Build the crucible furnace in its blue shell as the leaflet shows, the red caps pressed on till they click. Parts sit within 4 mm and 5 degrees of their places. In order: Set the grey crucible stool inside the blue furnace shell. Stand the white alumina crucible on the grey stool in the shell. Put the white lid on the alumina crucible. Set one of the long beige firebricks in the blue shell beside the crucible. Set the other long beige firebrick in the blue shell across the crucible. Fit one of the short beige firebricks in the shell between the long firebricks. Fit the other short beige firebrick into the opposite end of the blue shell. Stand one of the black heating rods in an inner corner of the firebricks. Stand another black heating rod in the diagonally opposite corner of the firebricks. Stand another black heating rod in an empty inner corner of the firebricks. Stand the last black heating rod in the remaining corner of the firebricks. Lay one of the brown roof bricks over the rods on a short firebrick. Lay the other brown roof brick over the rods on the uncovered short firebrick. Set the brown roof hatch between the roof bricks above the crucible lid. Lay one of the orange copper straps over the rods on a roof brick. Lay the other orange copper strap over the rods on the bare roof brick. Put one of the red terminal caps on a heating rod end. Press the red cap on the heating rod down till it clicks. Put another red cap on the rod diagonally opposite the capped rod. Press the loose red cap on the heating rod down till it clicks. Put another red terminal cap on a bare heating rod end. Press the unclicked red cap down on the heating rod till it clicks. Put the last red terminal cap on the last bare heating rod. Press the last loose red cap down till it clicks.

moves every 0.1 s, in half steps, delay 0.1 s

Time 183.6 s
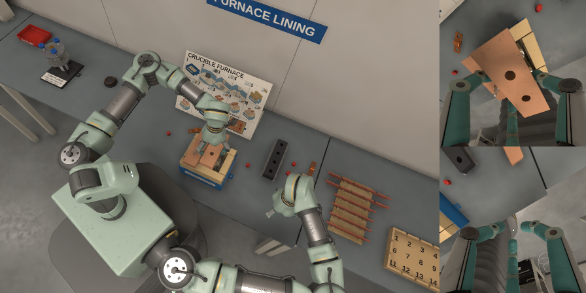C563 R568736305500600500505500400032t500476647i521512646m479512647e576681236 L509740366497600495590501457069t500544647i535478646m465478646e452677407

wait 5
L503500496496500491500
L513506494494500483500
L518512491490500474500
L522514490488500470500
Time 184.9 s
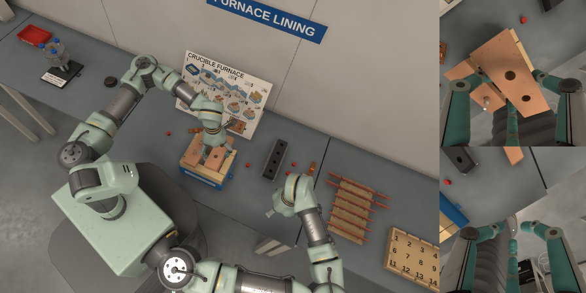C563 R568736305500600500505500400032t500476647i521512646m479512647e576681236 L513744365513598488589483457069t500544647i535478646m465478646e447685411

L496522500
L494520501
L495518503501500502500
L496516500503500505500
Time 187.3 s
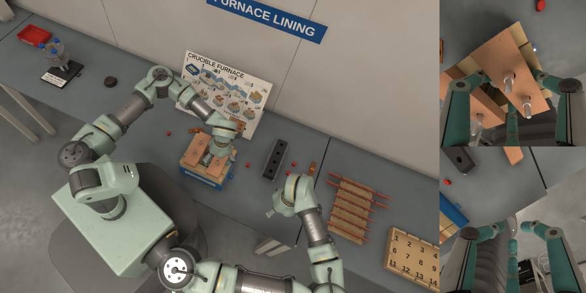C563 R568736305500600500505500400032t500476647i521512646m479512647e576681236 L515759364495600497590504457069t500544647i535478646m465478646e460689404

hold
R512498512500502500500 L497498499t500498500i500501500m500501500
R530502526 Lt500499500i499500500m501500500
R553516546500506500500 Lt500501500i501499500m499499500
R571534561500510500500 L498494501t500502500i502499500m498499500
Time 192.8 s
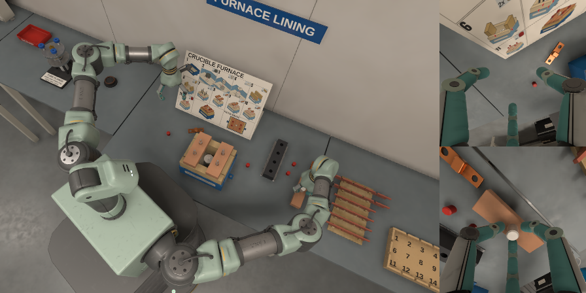C563 R610779339500600500479500402033t500476647i521512646m479512647e575704279 L463752441500600500590500457090t500554647i546473647m454473647e397682419

Rt500505500i496498500m504498500
Rt500505500i496497500m504497500
Rt500505500i496497500m504497500
Rt500501500i496497500m504497500
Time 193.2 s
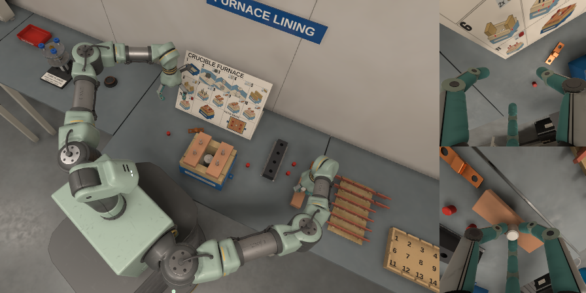C563 R610779339500600500479500402022t500482647i517510646m483510647e575704279 L463752442500600500590500457090t500554647i546473647m454473647e397682419

Ri498499500m500500499
Rt500508496i491495495m510495495
Rt500516492i483491489m518490489
Rt500518491i480489487m521488487
Rt500514493i484491490m517490490
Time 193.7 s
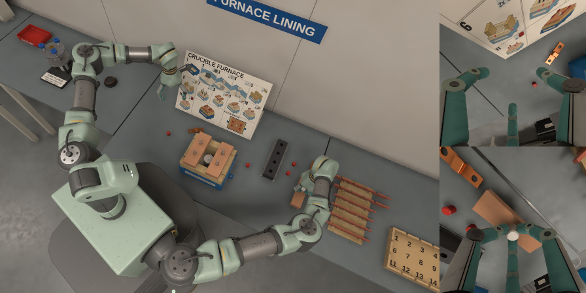C563 R610779339500600500479500402017t500484646i514508646m485509646e575704279 L463752442500600500590500457090t500554647i546473647m454473647e397682419

Rt500513494i485491491
R497486499
R497468499
R497438499
R495410498
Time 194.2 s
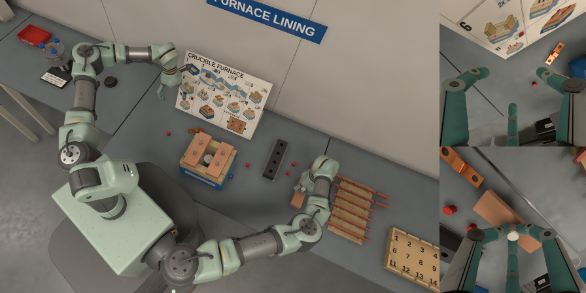C563 R610778339500600500479500402016t500484646i514508646m485509646e575703279 L463752441500600500590500457090t500554647i546473647m454473647e397682419

R488384499t500514493i484491490m518489489
R483368501501498502500t500516492i481489489m520487488
R471360505t500518491i479488487m522486486
R461360507t500519490i478487486m523486485
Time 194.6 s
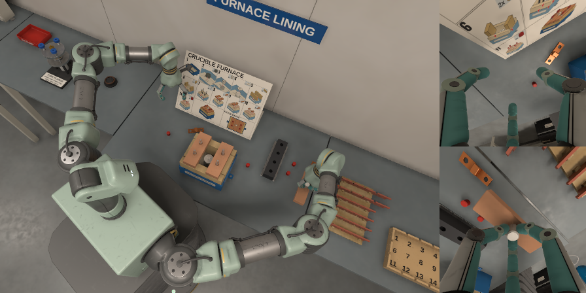C563 R609763339500600500479500402016t500485646i514508646m485508646e577694277 L463752441500600500590500457090t500554647i546473647m454473647e397682419

R444366513500498500500
R431374518i478487485
R411390523
R395408526
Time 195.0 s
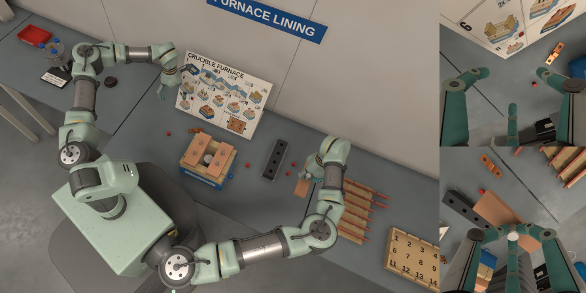C563 R602742342500600500480500402016t500485646i513508646m486508646e576682275 L463752442500600500590500457090t500554647i546473647m454473647e397682419

R380430531
R370452533500498500500
R363472534
R362484535
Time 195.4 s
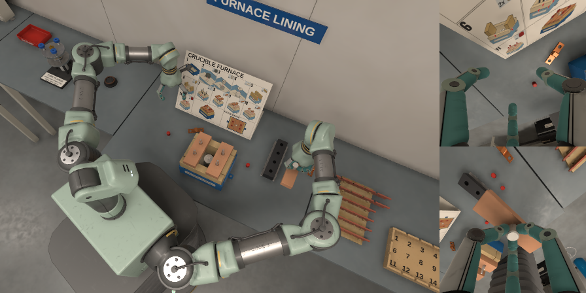C563 R585729347500600500480500402016t500485646i513508646m486508646e575674276 L463752442500600500590500457090t500554647i546473647m454473647e397682419

R362494535
R362496535
R360498536
R360496536501498502500
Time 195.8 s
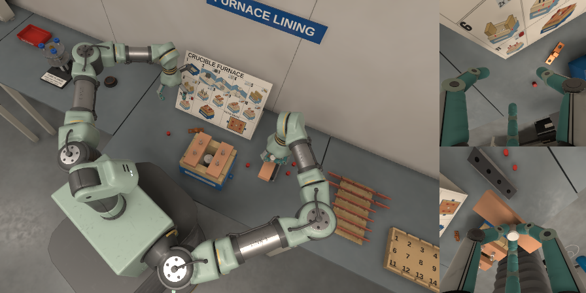C563 R563728353501600500481500402016t500485646i513508646m486508646e573673283 L463752442500600500590500457090t500554647i546473647m454473647e397682419

R360496536
R362498535
R361500533
R362504535
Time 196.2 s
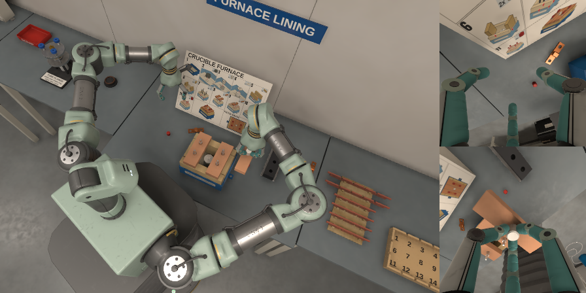C563 R541728359500600500481500402016t500485646i513508646m486508646e568674294 L463752442500600500590500457090t500554647i546473647m454473647e397682419

R363510534500498500500e446520592
R365518533
R381530528
R404542521
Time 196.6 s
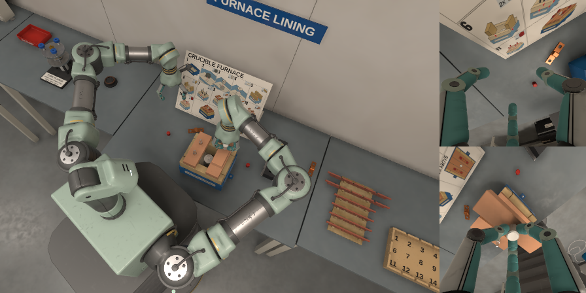C563 R519730365500600500482500402016t500485646i513508646m486508646e560676309 L463752442500600500590500457090t500554647i546473647m454473647e397682419

R435550513
R465550506
R485538501501500502500
R496522497
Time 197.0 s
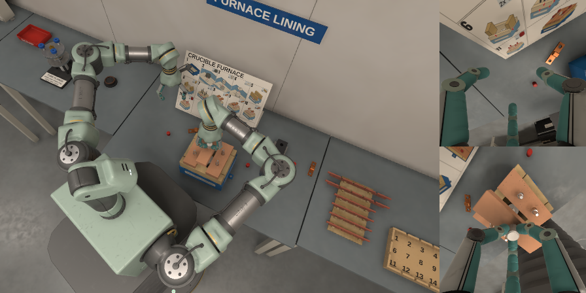C563 R506737369500600500482500402016t500485646i513508646m486508646e554681317 L463752442500600500590500457090t500554647i546473647m454473647e397682419

hold
hold
hold
Ri478488485m522485485
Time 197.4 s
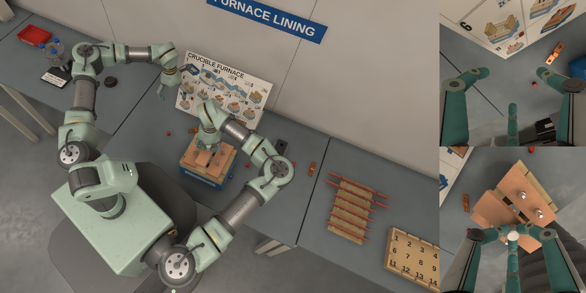C563 R505740369500600500482500402016t500485646i513508646m486508646e554684318 L463752442500600500590500457090t500554647i546473647m454473647e397682419

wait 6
R500496496
hold
hold
R502506495501498502500
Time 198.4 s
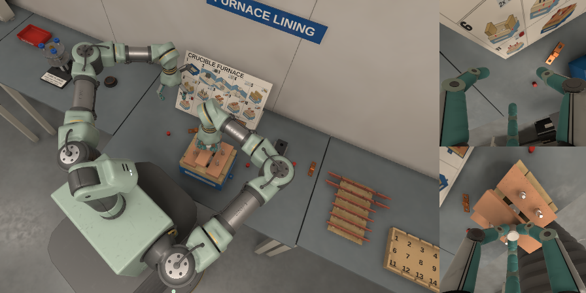C563 R506740369500600500482500402016t500485646i513508646m485508646e554684318 L463752442500600500590500457090t500554647i546473647m454473647e397682419

R504516494502498504500
R504524494
R504524494
R500524496
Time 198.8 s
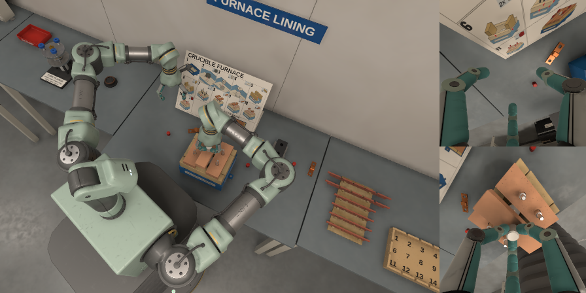C563 R506743368498600501483500401016t500485646i513508646m485508646e555686317 L463752442500600500590500457090t500554647i546473647m454473647e397682419

R500524496
R498528496
R500530496
R501532497
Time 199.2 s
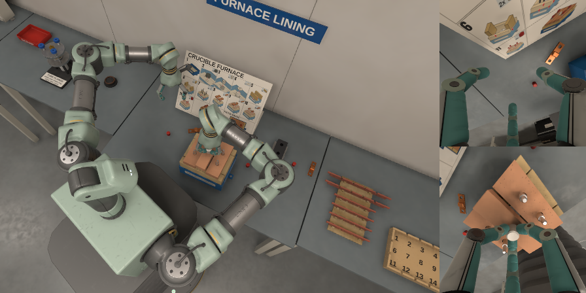C563 R506748368498600501483500401016t500485646i513508646m485508646e556689317 L463752442500600500590500457090t500554647i546473647m454473647e397682419

R501530497
R501522497
hold
hold
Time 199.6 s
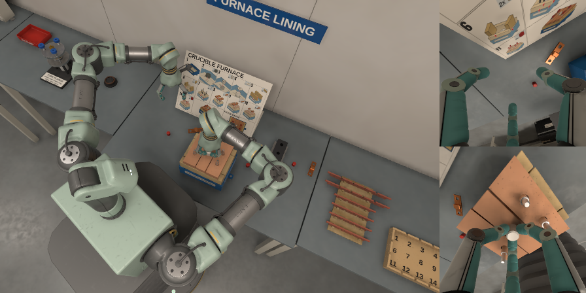C563 R506753368498600501483500401016t500485646i513508646m485508646e556692317 L463752442500600500590500457090t500554647i546473647m454473647e397682419

hold
Ri479487486m523486485
hold
Rt500510496i489493494m512492494
R499498498t500501500i499500500m500499500
Rt500499500i501501500m499501500
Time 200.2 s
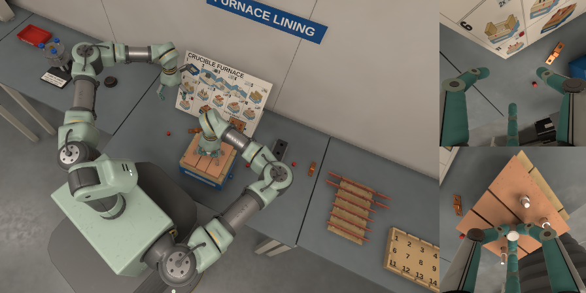C563 R506753368498600501483500401016t500484646i514508646m485508646e556693317 L463752442500600500590500457090t500554647i546473647m454473647e397682419

Rt500498500i502501500m498501500
Rt500496499i503502499m497501499
Rt500492500i506503500m494503500
Rt500493500i506504500
Ri505502501m497503500
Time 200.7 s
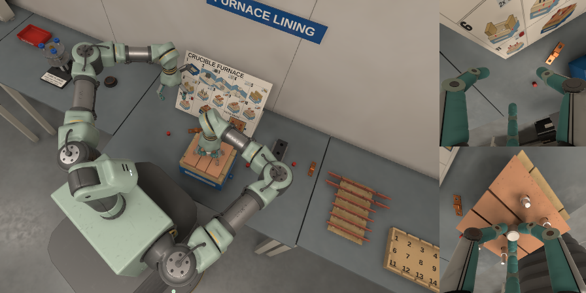C563 R506753368498600501483500401025t500479646i517510646m481510646e555693317 L463752442500600500590500457090t500554647i546473647m454473647e397682419

hold
hold
R500486496
R500468496
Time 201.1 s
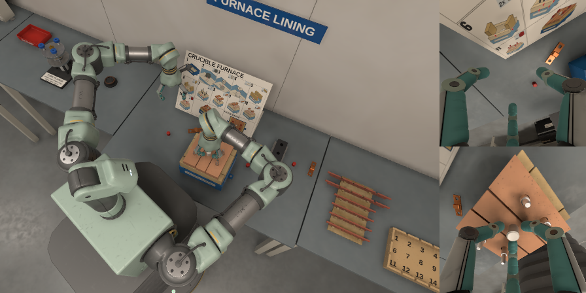C563 R506753368498600501483500401034t500475647i522512647m478513646e556693317 L463752442500600500590500457090t500554647i546473647m454473647e397682419

R501442497
R501420497
R501410497
R498416496
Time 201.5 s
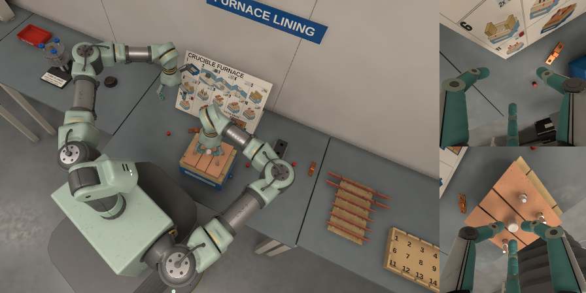C563 R506745368498600501483501401034t500475647i522512647m478513646e556688317 L463752442500600500590500457090t500554647i546473647m454473647e397682419

R498436496
R498462496
hold
hold
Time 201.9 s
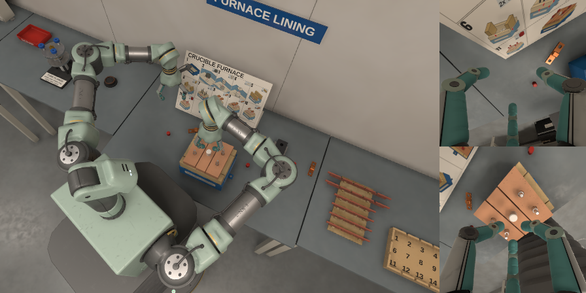C563 R506735368498600501483501401034t500475647i522512647m478513646e555680316 L463752442500600500590500457090t500554647i546473647m454473647e397682419

hold
hold
B500500503
B500498513
B500496528
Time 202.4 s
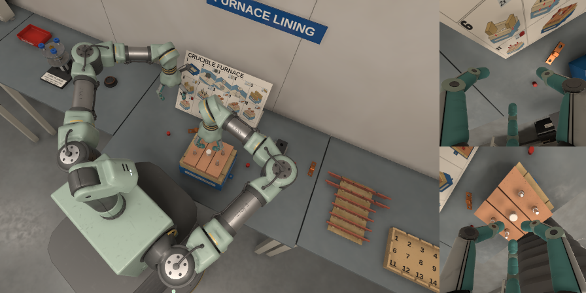C563 R506735368498600501484500401034t500475647i522512647m478513646e555680316 L463752442500600500590500457090t500554647i546473647m454473647e397682419

B500494543
B500493555
B500492565
B500491573
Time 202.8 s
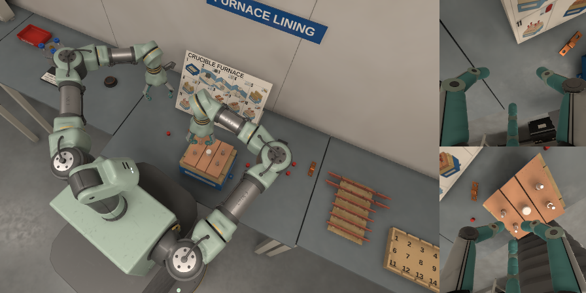C563 R496735374498600501496500400034t500475647i522512647m478513646e552680327 L444752442500600500595500469090t500554647i546473647m454473647e384682412

B500490577
B500490579
B500490577
B500491571
